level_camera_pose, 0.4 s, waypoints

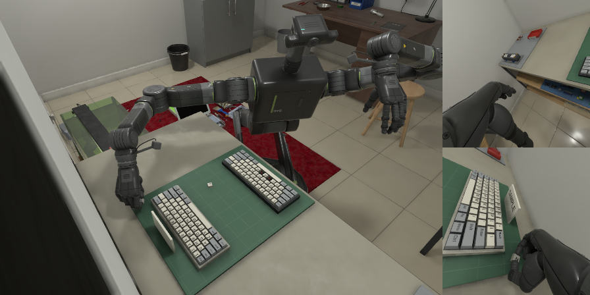R -282 741 584, 7 100 1, 9 0 -100, 5, tips 18 32 107, 18 59 108, 6 44 72, -10 41 63, -21 39 58. L 481 511 724, 0 100 0, -13 0 99, 96, tips 15 12 123, 21 -106 124, 4 -106 125, -13 -107 122, -28 -104 102. Base. Camera 754, -1 65 76, 100 2 0
R429685396507600501509500400005t500500500i500500500m500500500r500500500l500500500 L620628431500600500487500599096t500500500i500500500m500500500r500500500l500500500 B500500500

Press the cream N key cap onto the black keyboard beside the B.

R450671402506600504549500413000t500503499i500496499m500500497r500501498l500501498
